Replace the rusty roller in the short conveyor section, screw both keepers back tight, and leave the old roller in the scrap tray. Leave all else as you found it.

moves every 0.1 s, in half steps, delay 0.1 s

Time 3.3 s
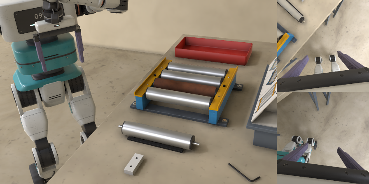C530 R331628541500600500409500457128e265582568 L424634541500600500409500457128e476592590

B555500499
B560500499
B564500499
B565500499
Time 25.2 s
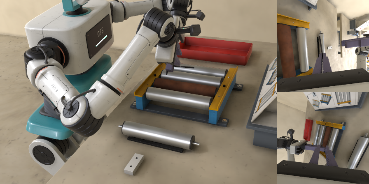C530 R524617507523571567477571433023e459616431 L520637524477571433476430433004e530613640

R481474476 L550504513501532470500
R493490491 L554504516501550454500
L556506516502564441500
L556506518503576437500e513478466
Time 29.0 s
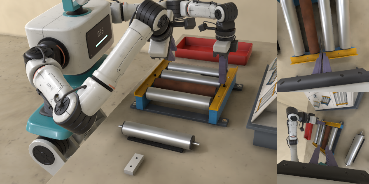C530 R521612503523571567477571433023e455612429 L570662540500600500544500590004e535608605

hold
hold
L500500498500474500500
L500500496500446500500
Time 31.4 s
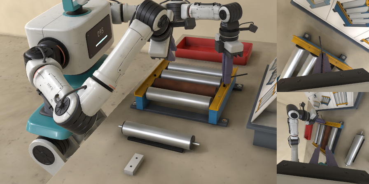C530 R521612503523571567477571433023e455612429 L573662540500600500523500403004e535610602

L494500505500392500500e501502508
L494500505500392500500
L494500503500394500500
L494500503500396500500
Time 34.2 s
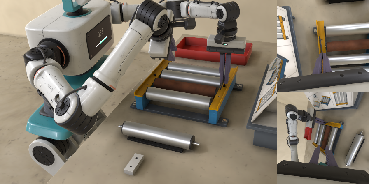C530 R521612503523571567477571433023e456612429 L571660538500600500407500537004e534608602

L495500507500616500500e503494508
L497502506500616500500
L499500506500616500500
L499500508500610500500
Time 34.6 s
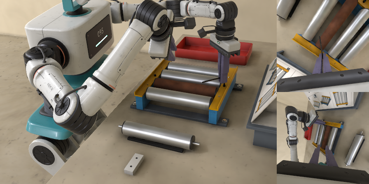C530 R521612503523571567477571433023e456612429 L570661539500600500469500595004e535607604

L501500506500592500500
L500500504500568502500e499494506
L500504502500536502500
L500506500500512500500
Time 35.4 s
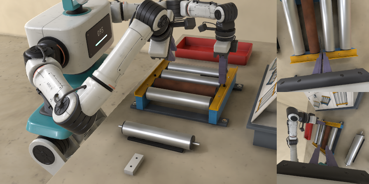C530 R521612503523571567477571433023e455612429 L570662540500600500541500591004e535608606

hold
L500502498500474500500
L500500496500446500500
L499500494500416500500
L499500494500394500500
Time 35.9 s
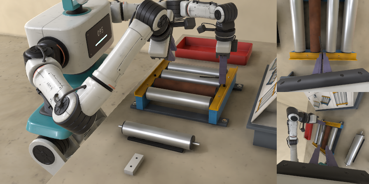C530 R521612503523571567477571433023e455612429 L570662540500600500523500597004e535608605

Re500502500 L501500494500386500500e499496492
L503500494500384500500
L505500493500382500500
L506500495500382500500
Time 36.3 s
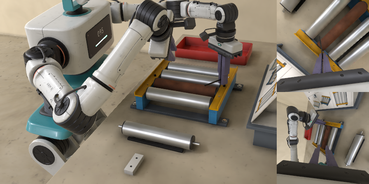C530 R521612503523571567477571433023e455612429 L570662538500600500443500582004e535608603

L506500497500384500500e499500492
L508500499500384500500
L508500499500382500500
L508500501500382500500
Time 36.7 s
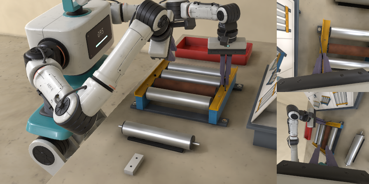C530 R521612503523571567477571433023e456612429 L572662538500600500400500508004e534609602

L506500503500384500500e500500500
L507500505500384500500
L505500506500382500500
L503500508502382500500e500502504
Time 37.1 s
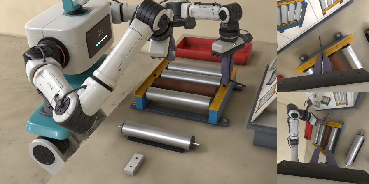C530 R521612503523571567477571433023e455612429 L573662538500600500430500428004e534609601

L501500508500384500500e503498506
L501500508500384500500
L499500508500382500500
L497500506500382500500
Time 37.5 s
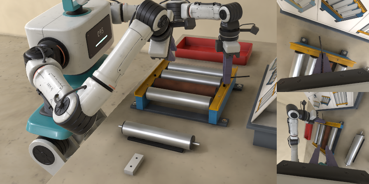C530 R521612503523571567477571433023e455612429 L574662540500600500512500401004e535610602

L495500507500384500500e501502510
L494500505500384500500
L492500503500382500500
L492500503500386500500
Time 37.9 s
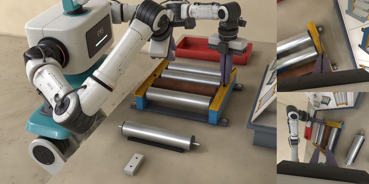C530 R521612503523571567477571433023e455612429 L573662541500600500578500437004e535611604

L494500501500408500500
L496498500500434502500
L498494500500470500500
L500488500500506500500
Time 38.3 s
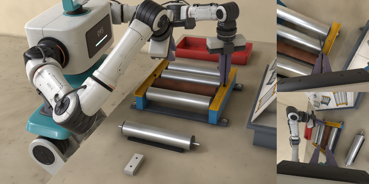C530 R521612503523571567477571433023e455612429 L571662541500600500599500513004e535613604

L502488500500534500500
L504496500500556500500e500486502
L506502499500582500500
L506500499500604500500
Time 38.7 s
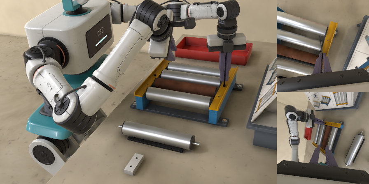C530 R521612503523571567477571433023e455612429 L572660541500600500600500492004e535612604

L506500495500614500500
L505500493500614500500
L505500493500614500500
L503500494500616500500e501488494
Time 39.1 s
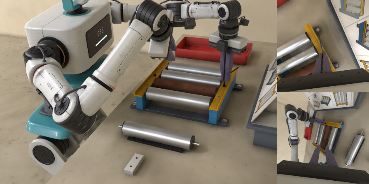C530 R521612503523571567477571433023e455612429 L573660541500600500562500422004e535611603

L501500494500616500500
L499500492500616500500
L497500492500616500500
L497500494502614500500
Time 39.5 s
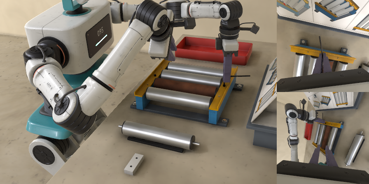C530 R521612503523571567477571433023e455612429 L573660539500600500490500400004e534609601

Re502500500 L497500494500614500500e500490498
L495500494500616500500
L494498497500616500500
L492498499500616500500
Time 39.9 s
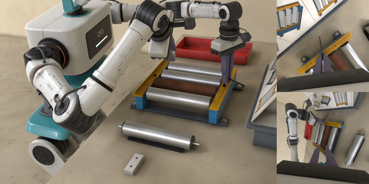C530 R521612503523571567477571433023e455612429 L573661538500600500412500452004e534608601

L492500501500616500500
L494500501500616500500e499496510
L494500503500614500500
L494500505500614500500
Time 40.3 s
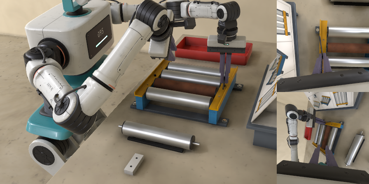C530 R521612503523571567477571433023e455612429 L571660538500600500407500537004e534608602

L495502507500616500500
L497500506500616500500e501496510
L497500506500614500500
L499500508500610500500
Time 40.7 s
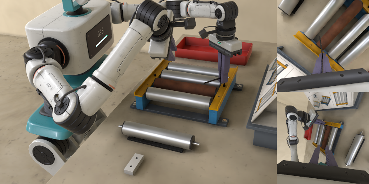C530 R521612503523571567477571433023e455612428 L570660539500600500459500591004e535607604

L501500506500592500500
L500500504500568502500
L500504502500538500500e500492504
L500506500
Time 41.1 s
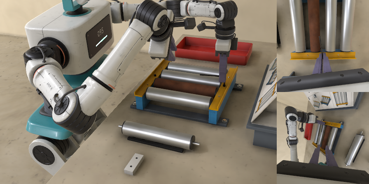C530 R521612503523571567477571433023e455612428 L570660540500600500536500593004e535608605

L500506500
L500508500
L500506500
hold
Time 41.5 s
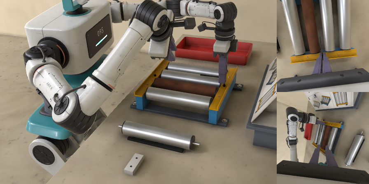C530 R521612503523571567477571433023e455612428 L570662540501600500541500591004e535607606

hold
L500502498500474502500
L500500496500446502500
L499500494500418500500
L499500494500396498500
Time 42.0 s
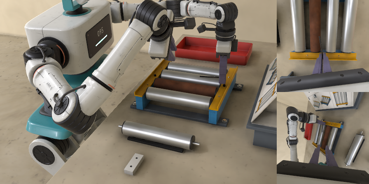C530 R521612503523571567477571433023e455612428 L570662540500600500522500597004e535607605

L501500494500384500500
L503500494500382500500e499496490
L503500494500384500500
L506500495500384500500
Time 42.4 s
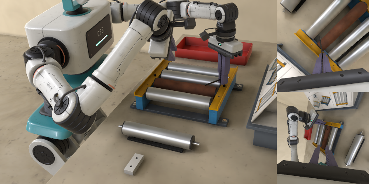C530 R521612503523571567477571433023e455612428 L570662538500600500443500582004e535608603

L506500497500384500500
L508500499500382500500
Re500502500 L508500501500382500500e500498496
L506500501500384500500e500498496
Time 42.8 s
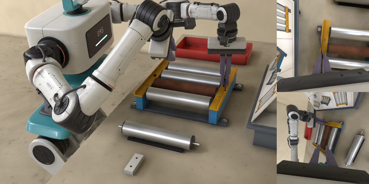C530 R521612503523571567477571433023e455612428 L571662538500600500400500508004e534609601

L506500503500384500500
L507500505500382500500
L505500506500382500500e500502502
L503500508500384500500
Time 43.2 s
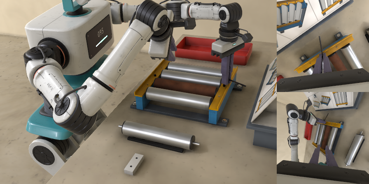C530 R521612503523571567477571433023e455612429 L573662538500600500430500428004e534609601

L501500508500384500500
L499500508500384500500e503500506
L499500508500384500500
L497500506500382500500
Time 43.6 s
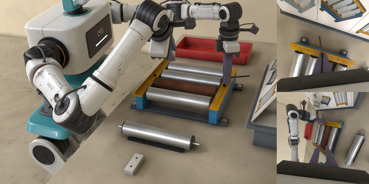C530 R521612503523571567477571433023e455612429 L574662540500600500511500401004e535610602

L495500507500382502500
L494500505500384502500
L492500503500384500500e501504506
L492500503500386500500e501502508
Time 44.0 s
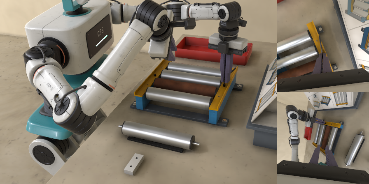C530 R521612503523571567477571433023e455612429 L573662541500600500584500446004e535612603

L494500501500406500500
L494500501500434500500
L498494500500472500500
L500490500500506500500
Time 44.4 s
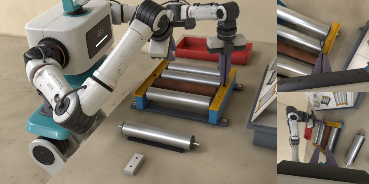C530 R521612503523571567477571433023e455612429 L571662541500600500600500507004e535613604

L502488500500534500500
L504496500500556500500
L506500499500582500500
L506500497500602500500
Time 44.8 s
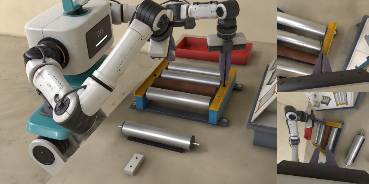C530 R521612503523571567477571433023e455612429 L572660541500600500600500491004e535612604

L506500497500612500500e501488494
L506500495500616500500
L505498493500616500500
L503500494500616500500
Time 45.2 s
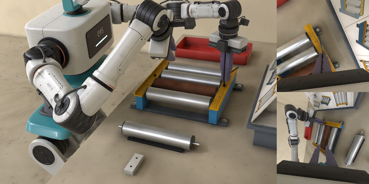C530 R521612503523571567477571433023e455612429 L573660541500600500561500421004e535610603

L501500492500616500500e501490492
L499500492500614500500e497490494
L499500494500614500500e498490496
L497502494500616500500
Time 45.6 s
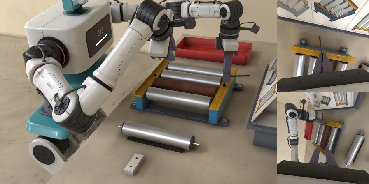C530 R521612503523571567477571433023e455612428 L573660539500600500479500402004e534609601

L495498494500616498500
L493498495500616498500
L494500497500616500500
L494502497500616500500e500496502
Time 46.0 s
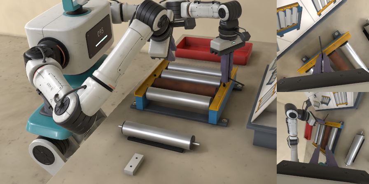C530 R521612503523571567477571433023e455612429 L572660538500600500412500453004e534608601

L492500499500614500500
L492498503500614500500
L494500505500616500500
L494502505500616500500e501492510
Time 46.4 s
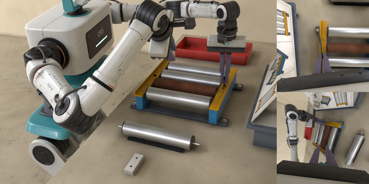C530 R521612503523571567477571433023e455612429 L571660538500600500407500537004e535608602

L494500505500614500500
L497498506500614500500
L499500506500616500500
L499500508500612500500
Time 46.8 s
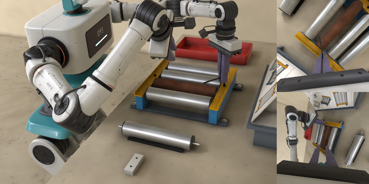C530 R521612503523571567477571433023e455612428 L570660539500600500469500595004e535607604

L499500508500592500500
L500500504500568500500
L500504502500536500500
L500508500500512500500
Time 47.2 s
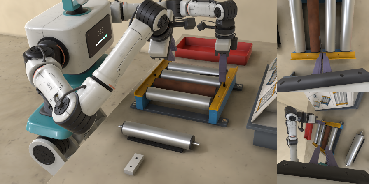C530 R521612503523571567477571433023e455612428 L570660540500600500537500593004e535608605

L500508500
L500508500
L500508500
hold
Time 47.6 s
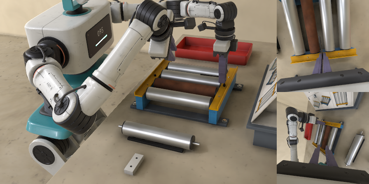C530 R521612503523571567477571433023e455612428 L570662540501600500542500591004e535608606

hold
L500502498500474502500e498492500
L498500496500444502500
L499500494500416500500
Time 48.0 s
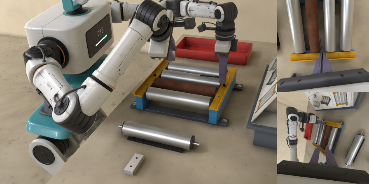C530 R521612503523571567477571433023e455612428 L570662540500600500529500596004e535608606

L499500494500396500500
L501500494500386500500
L503500494500382500500
L503500494500382500500e499498490
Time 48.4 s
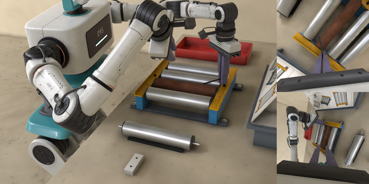C530 R521612503523571567477571433023e455612429 L570662539500600500453500588004e535608604

L506500495500382500500
L506500497500384500500
Re500502500 L506500499500384500500e499500492
L506500501500382500500
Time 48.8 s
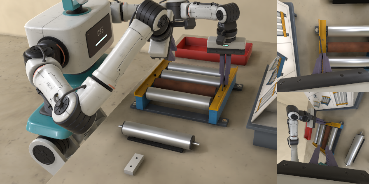C530 R521612503523571567477571433023e455612428 L571662538500600500402500520004e535609602

L506500501500382500500
L506500503500384500500
L507500505500384502500e500500500
L505500506500382500500
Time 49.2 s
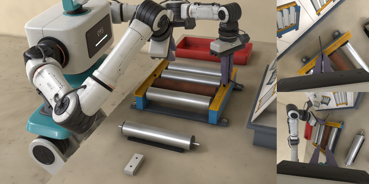C530 R521612503523571567477571433023e455612428 L573662538500600500423500437004e534610601

L503500508500382500500
L501500508500384500500e502502504
L499500508500384500500e501500508
L497500508500382500500e501504508
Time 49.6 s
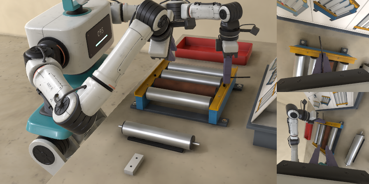C530 R521612503523571567477571433023e455612429 L574662539500600500489500401004e535610602

L497500506500382500500e499510508
L495500507500382502500
L494500505500384502500
L492500503500384500500e501504506
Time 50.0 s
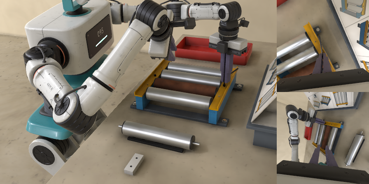C530 R521612503523571567477571433023e455612429 L573662541500600500578500437004e535611603

L492500503500386498500e501502510
L492500501500406500500
L494500501500434502500
L498494500
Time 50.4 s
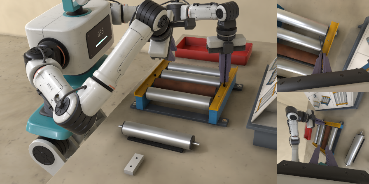C530 R521612503523571567477571433023e455612429 L571661541500600500600500508004e535613604

L500488500500506500500
L502488500500534500500
L504496500500556500500
L506502499500582500500
